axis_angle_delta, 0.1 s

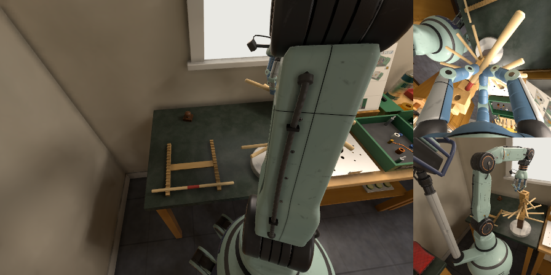R 139 -336 353, -15 24 -96, -1 -97 -24, 5, tips 0 -14 145, 5 6 142, -6 7 143. Base. Head -52 51. Camera 22 150 682, 39 -49 -78, -79 -62 0

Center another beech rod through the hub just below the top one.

position: -1.1 0.0 -0.1; gripper: 0.0; thumb: 0.0 1.6 -0.9; index: -1.1 -1.0 -0.9; middle: 1.1 -1.0 -0.9
